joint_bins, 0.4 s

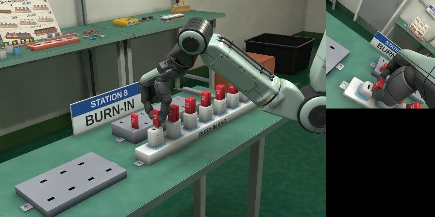R joints -19 7 121 -23 -98 31, 560 96 122, 0 0 -100, 93 -37 0, 9, tips 20 36 148, 21 74 150, 9 54 76, -14 52 67. Torso joints 677. Camera 119 976 540, 40 -84 -38, -91 -42 -3

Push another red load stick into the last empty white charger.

128 127 127 128 130 129 0 128 128 128 128 128 128 128 128 128 128 128 128 128
